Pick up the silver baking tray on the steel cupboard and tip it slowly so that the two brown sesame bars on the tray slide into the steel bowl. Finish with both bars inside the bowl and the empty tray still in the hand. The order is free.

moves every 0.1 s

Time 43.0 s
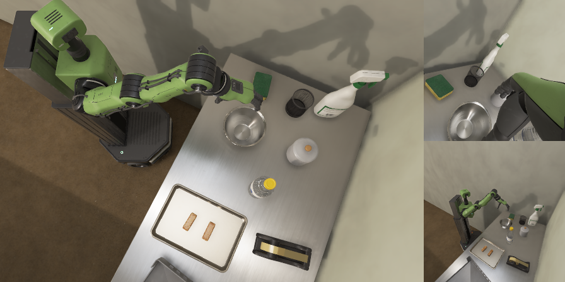C575 R527682334500600500600500500096t515488623i521606624m504606625r487607622e450682342

hold
R500499500
R500496500e500496500
R500492500e500493500
R500489500e500489500
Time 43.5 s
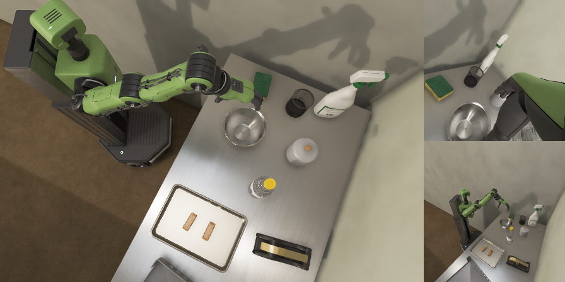C575 R527681334500600500600500500096t515488623i521606624m504606625r487607622e449680342

R500486500e500486500
R500482500e500483500
R500479501e500480500
R500476501e499477500
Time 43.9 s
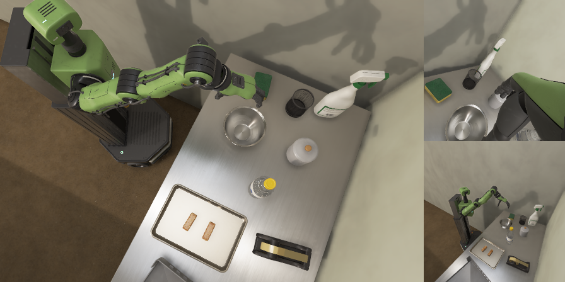C575 R526673334500600500600500500096t515488623i521606624m504606625r487607622e450673342

R501474500e497475500
R501472500e497475500
R500474500e498476500
R501475500e499477500
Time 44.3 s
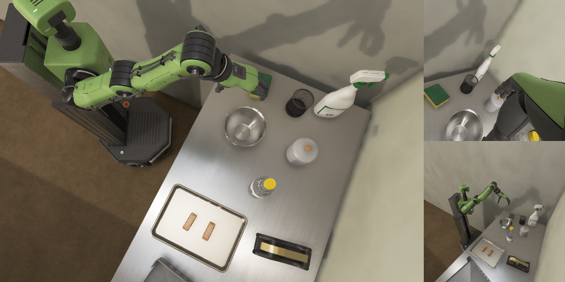C575 R526662334501600500600499500096t515488623i521606624m504606625r487607622e449662342

R502477500e500478500
R502476500e500478500
R501476500e500478500
R501476500e500478500
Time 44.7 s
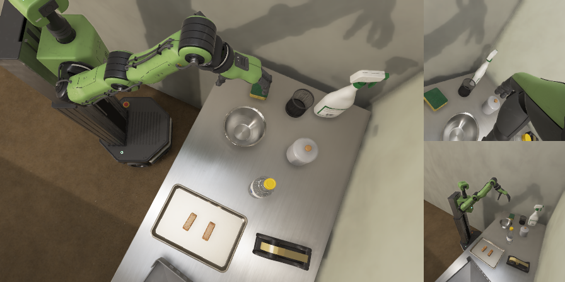C575 R526652334501600500600499500096t515488623i521606624m504606625r487607622e449652342

R501477500e500478500
R501477500e499478500
R501476500e499477500
R501475500e499477500
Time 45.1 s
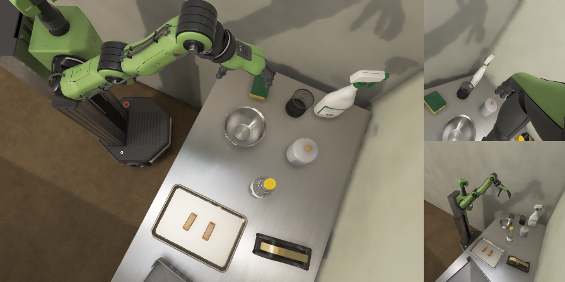C575 R526642334501600500600499500096t515488623i521606624m504606625r487607622e449642342

R501477500e500478500
R501477500e500478500
R501477500e500478500
R501475500e499477500
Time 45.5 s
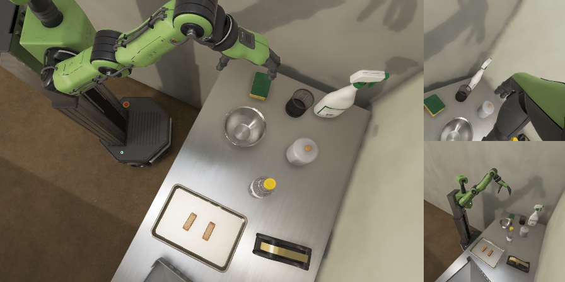C575 R526632334501600500600499500096t515488623i521606624m504606625r487607622e449632342

R501476500e499477500
R501476500e500478500
R501476500e500478500
R501477500e500478500
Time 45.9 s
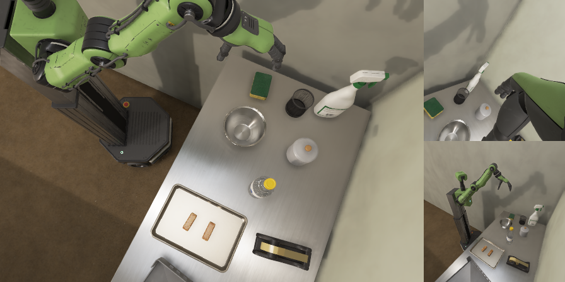C575 R526622334501600500600499500096t515488623i521606624m504606625r487607622e449622342

R501476500e499477500
R501476500e499477500
R501476500e500478500
R501476500e500478500
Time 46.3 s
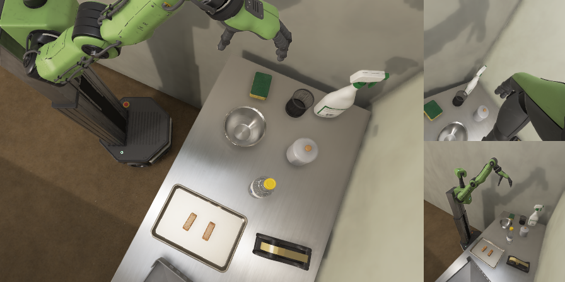C575 R526612334501600500600499500096t515488623i521606624m504606625r487607622e449612342

R501476500e499477500
R501476500e499477500
R501476500e499478500
R501476500e500478500
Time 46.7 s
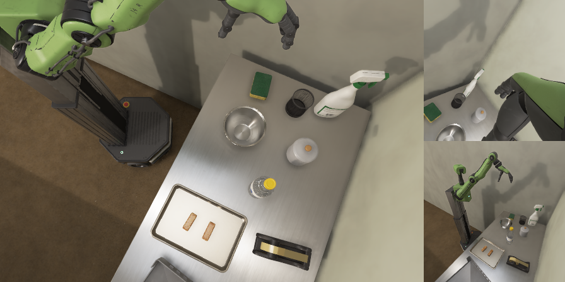C575 R526602334501600500600499500096t515488623i521606624m504606625r487607622e449602342

R501477500e500478500
R501480500e501479500
R501483500e503482500
R501487500e502486500
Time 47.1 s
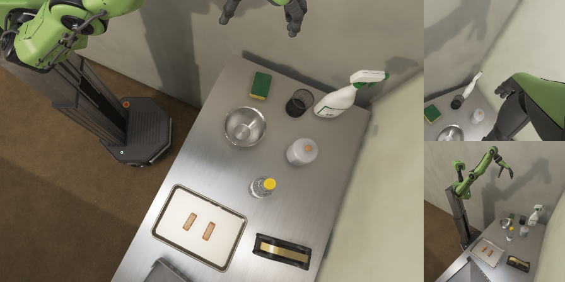C575 R526593334500600500600500500096t515488623i521606624m504606625r487607622e449593342

R500491500e500491500
R499494500e500495500
hold
hold
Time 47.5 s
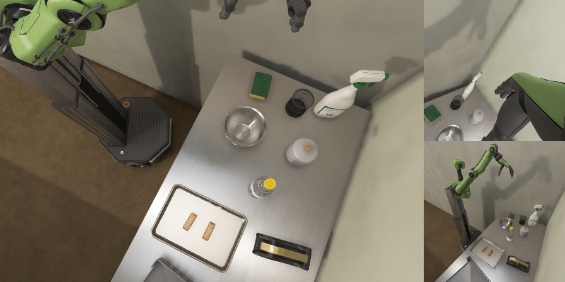C575 R527591334500600500600500500096t515488623i521606624m504606625r487607622e450591342

R501499500
R505499498498500497500
R508499495497501494500t500501500r500499500
R509504494496501492500t500505502i500497501m500498500
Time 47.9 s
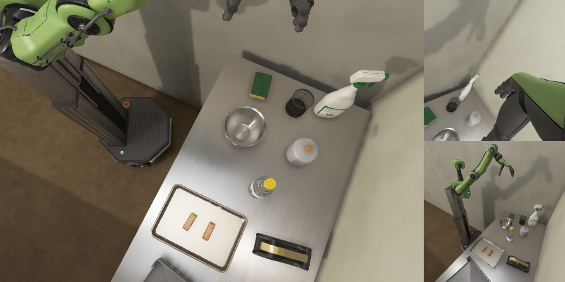C575 R528590333505600498600495499096t515488623i521606624m504606625r487606622e454596342

R507507493495501491500t500501500i500499500m500499500
R504510493495501491500t500499500
R501510493494501490500t500499500i500501500m500499500r500499500
R497516491494502489500
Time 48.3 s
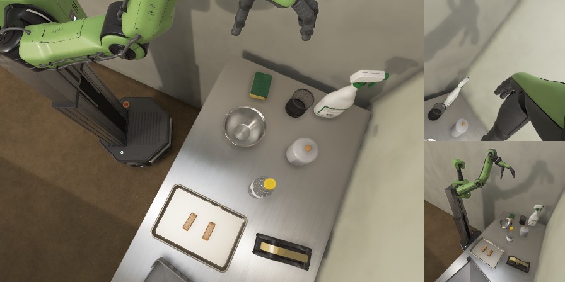C575 R531594330519598489598481499096t515489624i521605624m504605625r487605622e464614341

R494522489493503489500i500499500
R493528487492503489500t500502501i500497501r500498500
R489535484491504489500t500501500m500498500
R484542482490505489500t500502501m500499500r500499500
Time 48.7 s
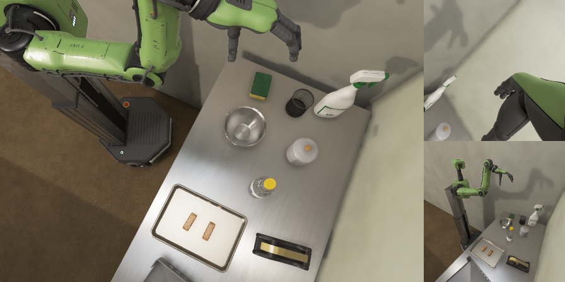C575 R529606324534591477593464497096t515491624i521603625m504604625r488603622e470639336

R478548481489505491500t500503501i500497501m500499500r500499500
R474552480489506495500t500507502i500495501m500498500r500498500
R473554480489506498500t500503501i500498500m500499500
R472555481490506501500t500512502i500495501m500496500r500497500
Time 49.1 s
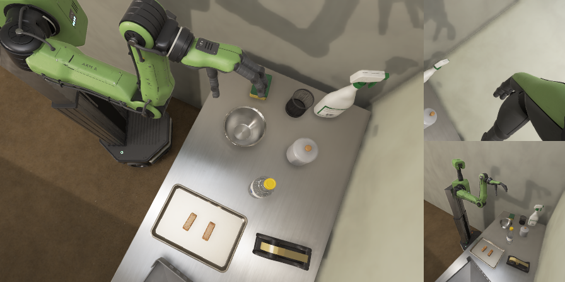C575 R520625316540583462589455496090t515495625i521598626m504602625r488602622e464669327

R472555482490506503500t500501500i500501500m500498500r500498500
R472555483491505505500t500512501i500493501m500495500r500498500
R471555483492506508500t500495499i500502499m500499500
R471554483493506509500t500507500i500496500m500496500r500498500
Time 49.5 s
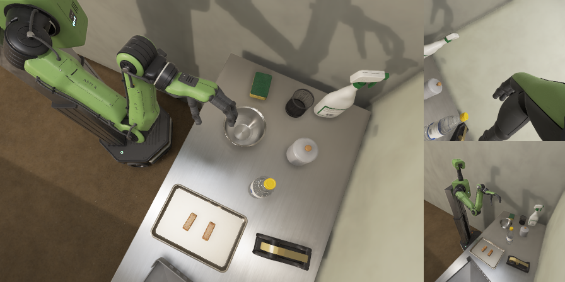C575 R506652307531578445592460495077t515504626i521594627m504598625r488599622e448690315

R471554483494506510500t500493498i500502499m500499500
R472554482494506510500t500503500i500498500m500497500r500497500
R473554480495507510500t500513500i500492501m500493500
R474553479497507510500t500501500i500501500m500498500r500498500
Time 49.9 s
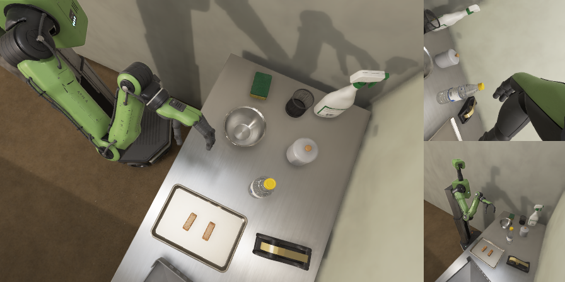C575 R493676299514576436596473489072t515506626i521592627m504594625r488596622e426701304

R476554479498507510500t500506500i500497500m500497500
R478555478499508508500t500493499i500505499m500499500r500498500
R479555477500508506500t500503500i500499500m500497500
R479555476502508505500t500493499i500501499m500501500r500498500
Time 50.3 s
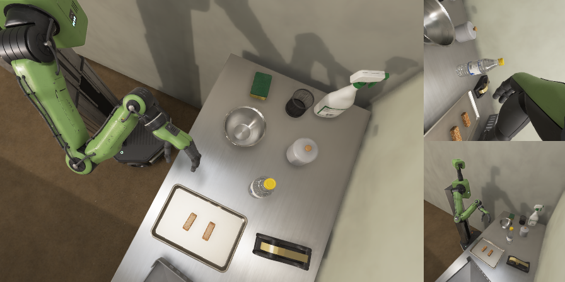C575 R482700289498575434596484479070t515507626i521593626m504591625r488594622e404702293

R480555476503508503500t500495499m500501500r500498500
R481555476504508501500t500493499i500502499m500499500r500498500
R480553477505507499500t500508500i500497500m500495500r500498500
R481548479505507498500t500502500i500497500m500498500r500498500
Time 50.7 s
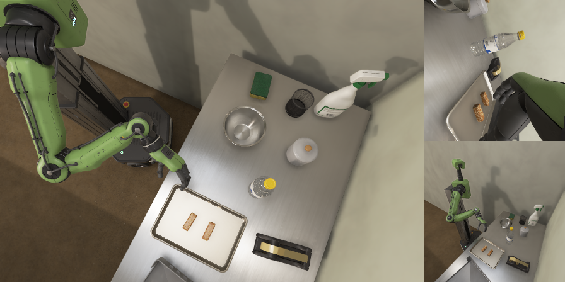C575 R473723278489578439594488467073t515503625i521592626m504590625r488592622e387696287

R483539483505506498500t500506500i500496500m500498500r500498500
R486530487504504498500t501515499i500490500m500495500r500497500
R490520491503503498500t500501500i500499500m500498500
R494512496502502499500t500494499i500501500m500501500
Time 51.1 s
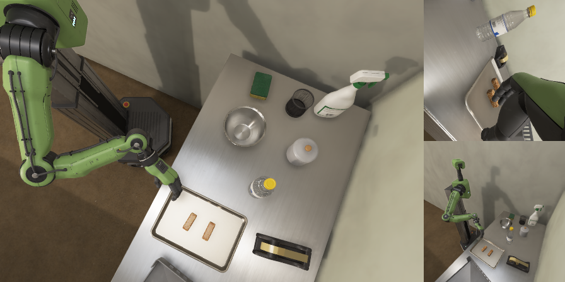C575 R467736272487582444591487461055t515515625i521584626m504586625r488589622e380691284

R497505499
R499502500
Rt500499500
hold
hold
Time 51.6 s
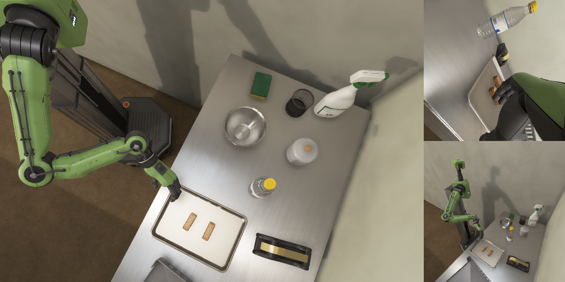C575 R466739271487583446590487459067t515506624i521587626m504588625r488588622e380691284

R502503500500498500500
R505510499501496501500
R504516499501494502500
R502519500501492503500
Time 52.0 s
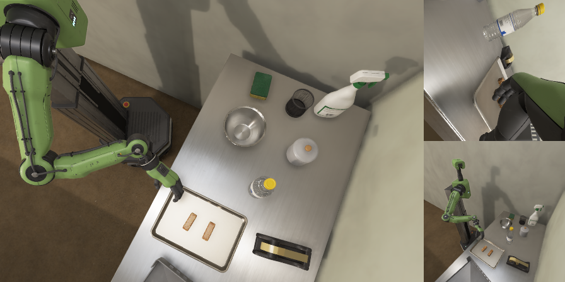C575 R467744271489583446593490466067t515506624i521587626m504588625r488588622e379693285

R499518503501492504500
R497515506501494504500
R496511510500495504500
R495506514500495504500
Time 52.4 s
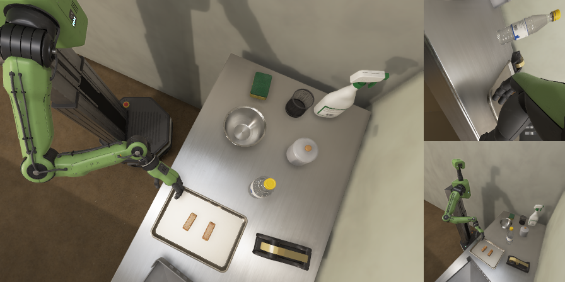C575 R466749274489583445597496474067t515506624i521587626m504588625r488588622e377696287

R495502517500495504500
R495500519500495504500
R495499522500495504500
R495499525501494504500i501499500
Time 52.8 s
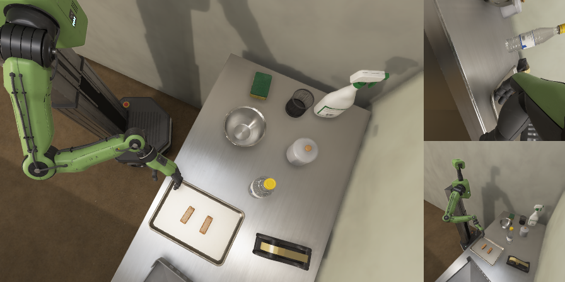C575 R464749282489582444598501482067t515506624i520589625m504588625r488588622e376699290

R496499528501493503500
R496500531502493503500i501499500
R497500534503493503500
R498500535504493502500
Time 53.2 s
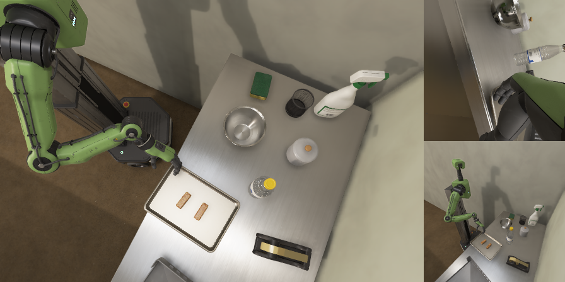C575 R463748296491584446600506492067t515506624i521588625m504588625r488588622e374705296

R501500535504493501500i502499500
R503500536505493501500
R506501535505494501500
R509501534506496500500
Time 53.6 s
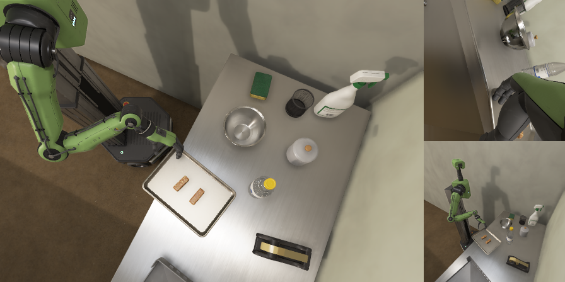C575 R465748311496587452600506502067t515506624i522587625m504588625r488588622e374715307

R511501533508498499500
R512501531509501499500i500501500
R512501529510504499500
R513501527511505499500
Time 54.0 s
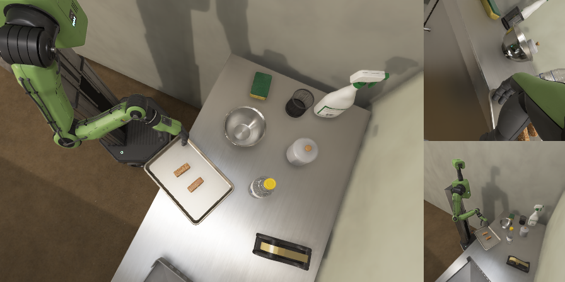C575 R470749324496593464600504500067t515506624i521587625m504588625r488588622e379724321

R513501524510506500500i500501500
R512501522510506500500
R510501519509506501500i500501500
R509500516508506502500
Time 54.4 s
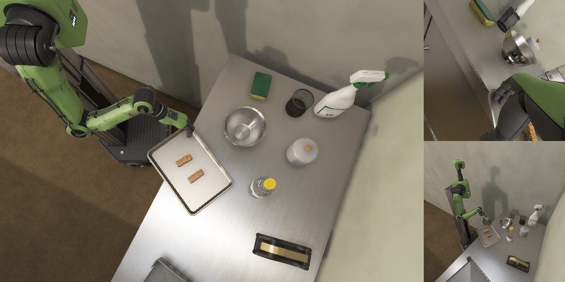C575 R474749333493597478600505492067t515506624i521588625m504588625r488588622e387728331

R508500513507505502500i501501500
R507500511505504503500
R504500507503502502500
R502500503
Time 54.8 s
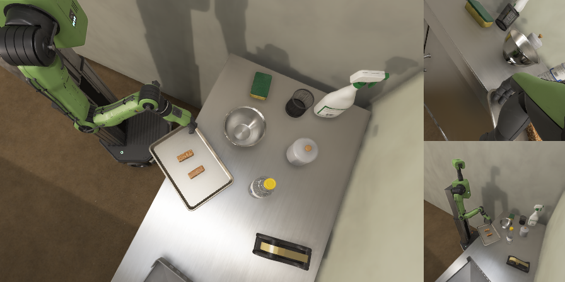C575 R477749337490598485599508487067t515506624i521588625m504588625r488588622e392729336

hold
R500500500500500501500
hold
hold
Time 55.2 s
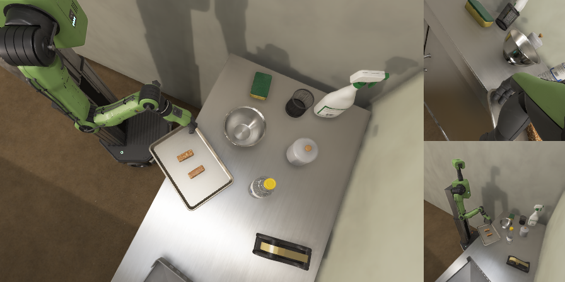C575 R477749337489598485599509487067t515506624i521588625m504588625r488588622e393729336

R500499500
R499494499500500498500
R498487498498499495500t500501500i500499500r500498500
R494486499494490492500t500506500i500496500m500498500
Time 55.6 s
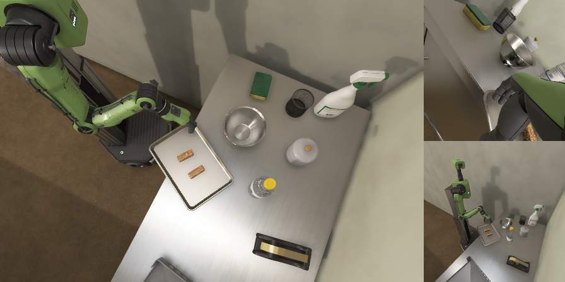C575 R476745336494598483599504489067t515506624i521588625m504588625r488587622e392729335

R490489501489481491500t500512500i499493500m500497500r500498500
R487494502484475492500t500504500i500497500m500498500
R486498503481472495500t500508500i500494500m500496500r500498500
R486502504479472497500t500496500i500501500m500498500
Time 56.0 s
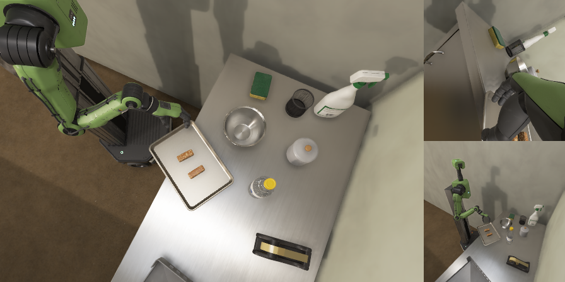C575 R472742337515591461596496527052t515516624i521581625m504584625r488585622e379728333

R486504505479472498500t500496500i500501500m500498500r500498500
R487505504478473499500i500502500
R488506502477474499500t500499500i500499500m500499500r500498500
R489507499476474500500
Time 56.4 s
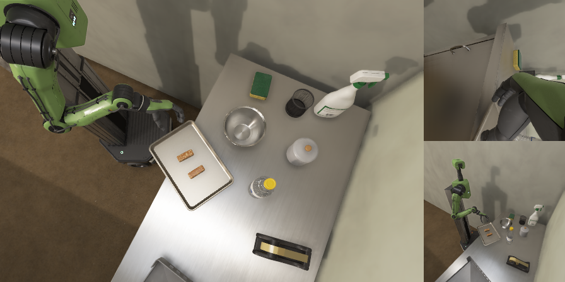C575 R467744337536573442578510562057t515511624i521583625m504583625r488583622e366727335

R490507498475475501500r499498500
R490509497474476503500t500506500i500497500m500498500
R490510496474476504500t500502500i500498500r500498500
R491509495474476504500t500508500i500495500m500497500
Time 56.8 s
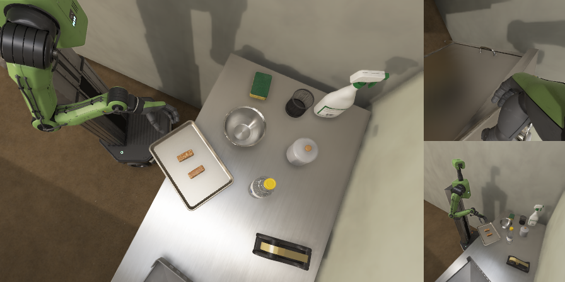C575 R463747335556551435551540576051t515514624i521580625m504581625r487581622e357724336

R492508495474476504500t500501500i500499500r500498500
R492507494474476504500t500504500i500497500
R493505494474476504500t500499500i500499500r500498500
R493504495474476504500t500499500m500499500
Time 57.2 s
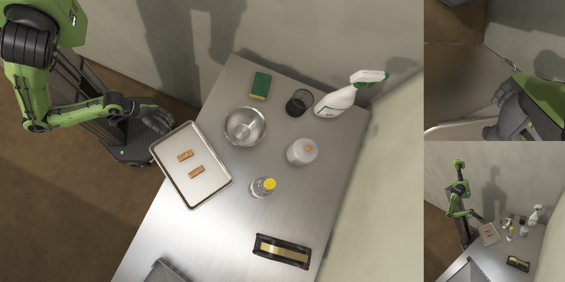C575 R461749333576531443521571567046t515517625i521577625m504579625r487579622e351721334

R492505495475476505500t500499500r500497500
R491505495475476506500i500499500m500498500r500498500
R490504494475476506500i500499500m499500500r500498500
R489503494475476507500t500505500i500497500m500499500
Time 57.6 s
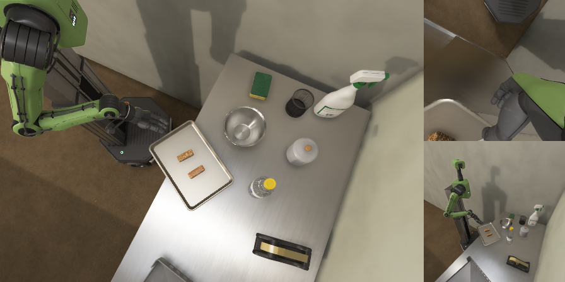C575 R458750332589521460498591542046t515517625i521577625m504578625r487577622e347717329

R488504494476476507500t500501500i500499500
R487504491479479508500m500498500
R488504486482484508500i500501500
R497502481490494506500
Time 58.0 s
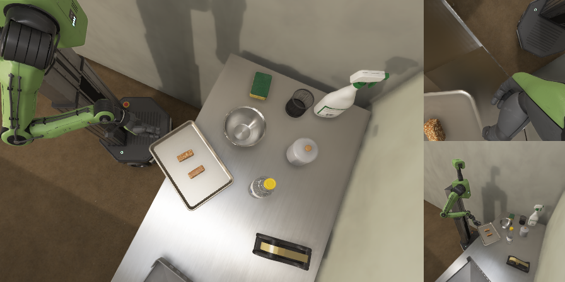C575 R452752328596523484477597506043t515518625i521576625m504576625r488577622e344710320

R505501477497504502500t500504500i500496500m500496500r500496500
R510500476500508500500t500505500i500495500m500495500r500495500
R511500476500509500500t500505500i500495500m500495500r500495500
R511501477500508500500t500505500i500495500m500495500r500495500
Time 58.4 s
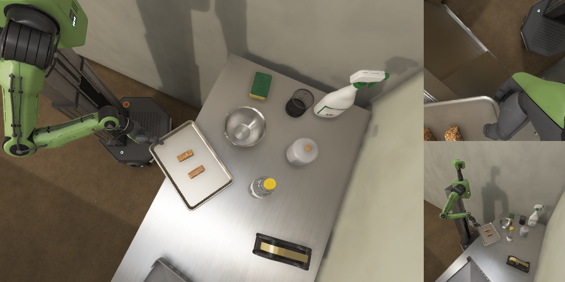C575 R456753317593524473477597508033t515523625i521571625m504571625r488571622e349708310

R511501479500507499500t500505500i500495500m500495500r500495500
R510501482500506499500t500505500i500495500m500495500r500495500
R510501484499505499500t500505500i500495500m500495500r500495500
R508501488499504499500t500505500i500495500m500495500r500495500
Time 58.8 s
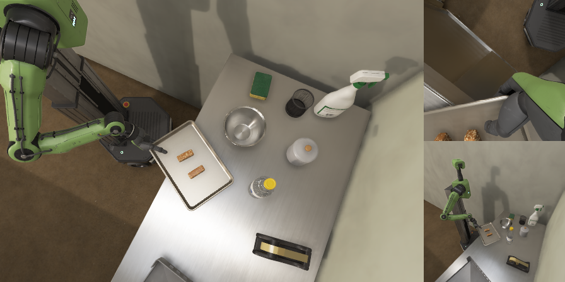C575 R460753309591522465480598508021t515529625i521564625m504564625r488565622e355707305

R506500491500503499500t500505500i500495500m500495500r500495500
R503500496t500505500i500495500m500495500r500495500
R501500499t500505500i500495500m500495500r500495500
Rt500505500i500495500m500495500r500495500
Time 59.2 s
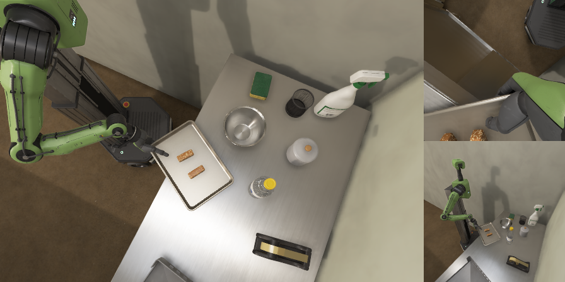C575 R461753307591521464480598509008t515535625i521558626m504558626r488558622e356707304

Rt500505500i500494500m500495500r500495500
Rt500505500i500494500m500494500r500495500
Rt500506500i500499500m500499500r500500499
Rt500509497i500494498m500497498r500497499
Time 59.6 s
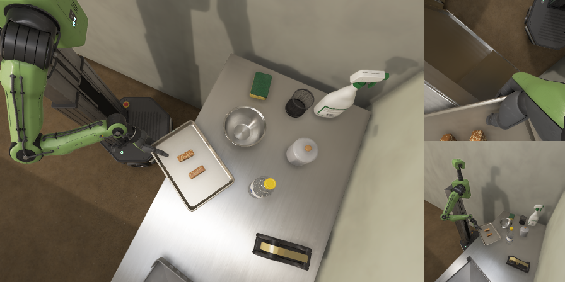C575 R461753307591522464480598509001t515539625i521555626m504555626r487557622e356707304

Rt503525488i499484493m501492495r501495498
Rt505538477i498475487m501486492r501493497
Rt506540474i497473485m501485492r501492497
hold
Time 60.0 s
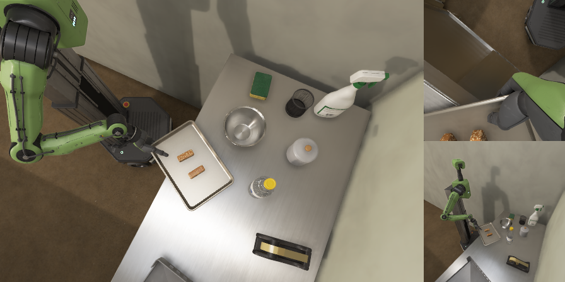C575 R461753307591522464480598509000t515542624i521553626m503554625r487555622e356707304

R500499501500500500500t506540475
R500499500499498500500
R500498499498495499500
R500496498498493498500
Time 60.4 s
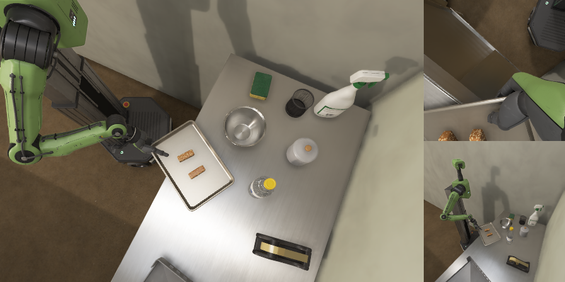C575 R462753307592520468481598505000t515542624i521554626m502554625r487555622e356706303

R502493498497492498500
R504490498497492498500
R507487498497492497500
R508485498497494497500
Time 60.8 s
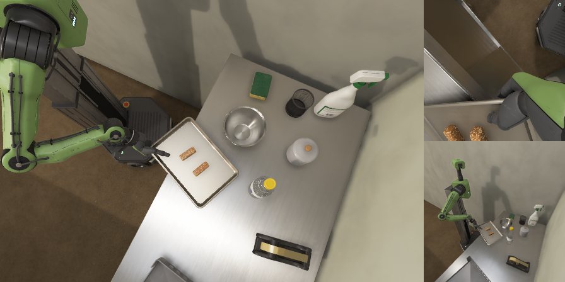C575 R464748306596516477484599499000t515541624i521554626m502553625r487552621e358699296

R509483498497496498500
R508482498497499498500i498472485
R507480498
R506478499498503498500
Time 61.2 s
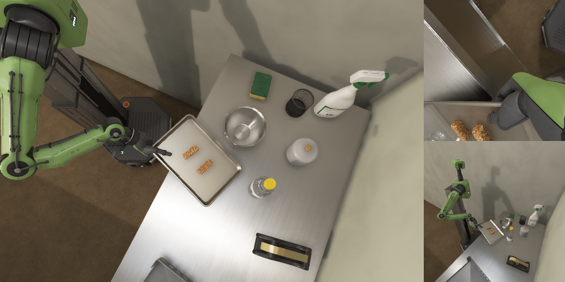C575 R467740305597513478485599495000t516541624i521554626m503552625r488551621e362693289

R505476499498506499500
R506475500498506498500
R508477503498504497500
R509481505499502496500
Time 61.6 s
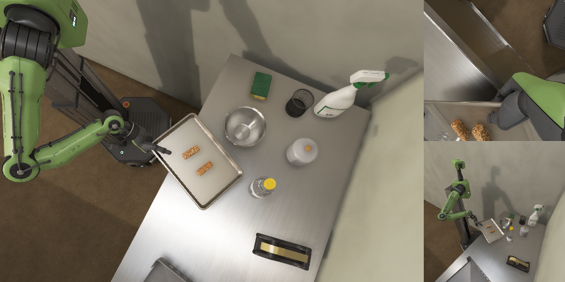C575 R468731305595511471486599494000t516541624i521554626m503552625r488551621e365692287

R509485505i498471484r500498499
R508490503499500497500
hold
hold
